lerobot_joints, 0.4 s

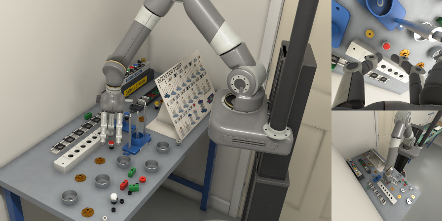R joints 19 40 18 113 -20 30 -110, 571 -6 957, 7 10 -99, -31 95 7, 21, tips 0 -23 176, 30 125 157, 0 21 178, -30 124 157. Torso joints 892. Base. Camera 139 1292 1903, 13 -84 -53, -98 -19 6
{"j1.pos": 18.9, "j2.pos": 39.6, "j3.pos": 17.9, "j4.pos": 113.2, "j5.pos": -19.8, "j6.pos": 29.7, "j7.pos": -109.9, "grip.pos": 13, "thumb_x.pos": 0.0, "thumb_y.pos": -23.2, "thumb_z.pos": 176.0, "index_x.pos": 30.3, "index_y.pos": 124.9, "index_z.pos": 156.8, "middle_x.pos": 0.0, "middle_y.pos": 20.6, "middle_z.pos": 177.8, "ring_x.pos": -30.3, "ring_y.pos": 124.3, "ring_z.pos": 157.1, "t1.pos": 892.1, "forward.pos": 0.0, "left.pos": 0.0, "turn_left.pos": 0.0}

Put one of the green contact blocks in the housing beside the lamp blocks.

{"j1.pos": 5.1, "j2.pos": 36.0, "j3.pos": 15.5, "j4.pos": 122.6, "j5.pos": -16.6, "j6.pos": 20.7, "j7.pos": -97.9, "grip.pos": 13, "thumb_x.pos": 0.0, "thumb_y.pos": -23.3, "thumb_z.pos": 176.2, "index_x.pos": 30.3, "index_y.pos": 125.3, "index_z.pos": 157.0, "middle_x.pos": 0.0, "middle_y.pos": 20.8, "middle_z.pos": 177.7, "ring_x.pos": -30.3, "ring_y.pos": 124.1, "ring_z.pos": 157.2, "t1.pos": 892.8, "forward.pos": -0.1, "left.pos": 0.0, "turn_left.pos": 0.0}
